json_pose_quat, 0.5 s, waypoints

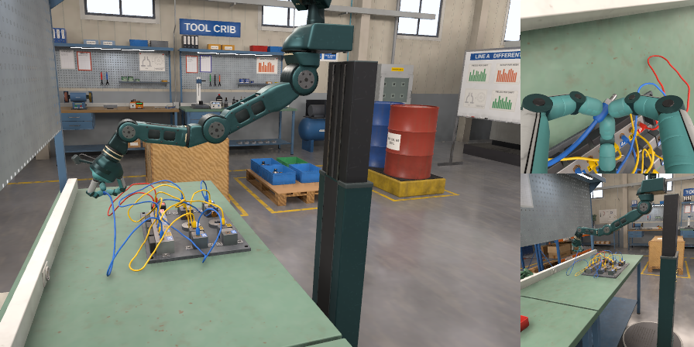R 736 -12 1030, 19 -51 -84, -67 -69 27, 10, tips 0 -15 136, 9 5 136, -12 7 136. Base. Camera 569 1319 1414, -25 -94 -24, -97 26 2
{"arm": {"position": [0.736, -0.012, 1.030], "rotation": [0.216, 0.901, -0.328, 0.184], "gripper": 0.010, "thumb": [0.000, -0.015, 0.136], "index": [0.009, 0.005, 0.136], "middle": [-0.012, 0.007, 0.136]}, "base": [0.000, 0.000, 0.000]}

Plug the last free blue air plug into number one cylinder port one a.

{"arm": {"position": [0.736, -0.012, 1.042], "gripper": 0.000, "thumb": [0.000, -0.007, 0.129], "index": [0.008, 0.003, 0.136], "middle": [-0.002, -0.003, 0.125]}, "base": [0.000, 0.000, -0.001]}
